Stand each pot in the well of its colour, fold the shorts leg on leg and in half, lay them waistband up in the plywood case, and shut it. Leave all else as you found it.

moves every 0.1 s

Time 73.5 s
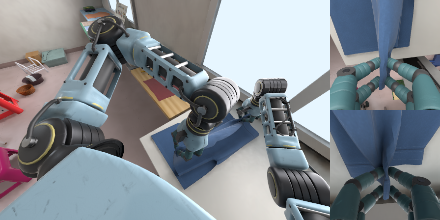C552 R607617329522597509459500591001t518494632i519511632m481511631r481493632e583584250 L518590278487599493542499409001t518507629i519490629m481488629r481506630e466530330 E535552

R503495492501494499500 L510481487500495501500
R503494491501494499500 L512481485500494501500
R503494490500493499500 L514481482499493501500
R503494490500493500500 L515484479499493501500
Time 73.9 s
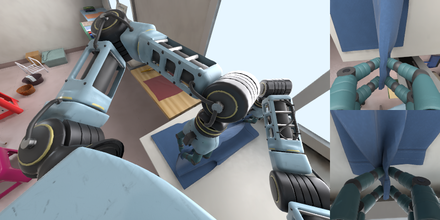C552 R608616327522597511454500589001t519494632i519511632m481511631r481493632e585586248 L521585275487599493546500411001t518507629i519490629m481488629r481506630e471526328 E535552

R503494490500493500500 L515488477499493501500
R503494491501494500500 L515492476500494501500
R503495492500494499500 L513495478500495501500
R502496493500495499500 L511497481500496501500
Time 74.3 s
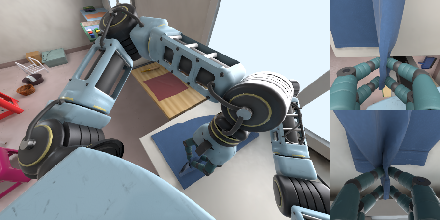C552 R609614324522597513448500585001t519494632i519511632m481511631r481493632e587587245 L526581268486599491553500415001t518507629i519490629m481488629r481506630e478524325 E535552

R501496495 L508498486499496500500
R501497496 L505499490
R500498498500499500500
L500500497500499500500
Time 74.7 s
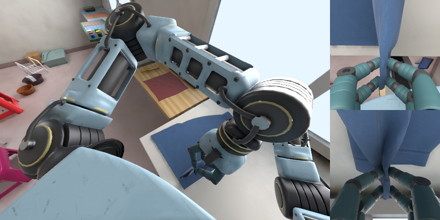C552 R609613323522597514445500583001t519494632i519511632m481511631r481493632e588588244 L528581264486598490556500417001t518507629i519490629m481488629r481506630e482523323 E535552

hold
hold
L499499499
hold
hold
R500499499
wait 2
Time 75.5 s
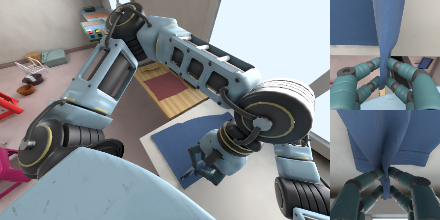C552 R609613323521597514445500583001t519494632i519511632m481511631r481493632e588588244 L528581264486598490556500417001t518507629i519490629m481488629r481506630e482523323 E535552

R501499499 L500499498
R501499498 L501499497
R501498497 L502499494
R501498497 L504499492
R501497496 L505499489
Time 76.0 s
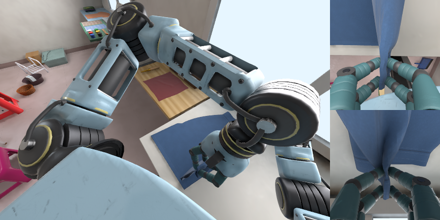C552 R610613322521597514445500583001t519494632i519511632m481511631r481493632e588588244 L529581263485598490556500417001t518507629i519490629m481488629r481506630e483523322 E535552

R502497496501499499500 L506498488
R502497495 L507498487
R502497495 L507498486
R502497495 L507498487
